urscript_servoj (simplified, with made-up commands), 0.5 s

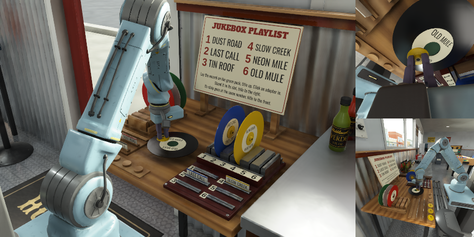R joints -5 36 24 110 -34 45 -37, 501 185 72, -1 0 -100, 93 -38 0, 13. Torso joints 498. Base. Camera -249 -561 647, 67 60 -44, 65 -76 -3
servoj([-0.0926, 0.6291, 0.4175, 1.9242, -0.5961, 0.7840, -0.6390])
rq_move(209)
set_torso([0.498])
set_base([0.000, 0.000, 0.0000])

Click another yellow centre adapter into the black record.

servoj([-0.0533, 0.6727, 0.4054, 1.8623, -0.6093, 0.8030, -0.7008])
rq_move(233)
